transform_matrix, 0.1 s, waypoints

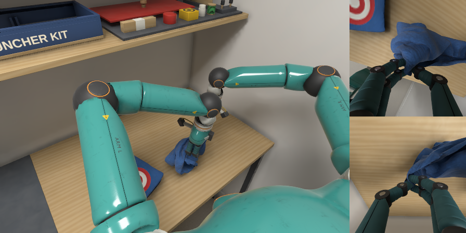R 554 -113 145, 14 2 -99, -37 93 -4, 0, tips 0 3 142, 12 9 144, -12 11 145. L 419 -10 150, 14 2 -99, 66 -75 7, 0, tips 0 10 145, 12 -7 145, -12 -2 147. Base. Camera -33 230 738, 72 -25 -65, -30 -95 3
right matrix: -0.917 -0.375 0.136 0.554 -0.376 0.926 0.015 -0.113 -0.132 -0.037 -0.991 0.145; gripper: 0.000; thumb: 0.000 0.003 0.142; index: 0.012 0.009 0.144; middle: -0.012 0.011 0.145
left matrix: 0.738 0.660 0.140 0.419 0.664 -0.748 0.025 -0.010 0.121 0.075 -0.990 0.150; gripper: 0.000; thumb: 0.000 0.010 0.145; index: 0.012 -0.007 0.145; middle: -0.012 -0.002 0.147
base: 0.000 0.000 0.000

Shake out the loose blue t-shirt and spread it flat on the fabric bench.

right matrix: -0.907 -0.348 0.238 0.547 -0.353 0.935 0.021 -0.122 -0.230 -0.065 -0.971 0.193; thumb: 0.000 0.025 0.125; index: 0.012 -0.008 0.135; middle: -0.012 -0.011 0.134
left matrix: 0.776 0.578 0.252 0.433 0.591 -0.806 0.028 0.007 0.219 0.127 -0.967 0.198; thumb: 0.000 -0.020 0.126; index: 0.012 0.014 0.133; middle: -0.012 0.023 0.132
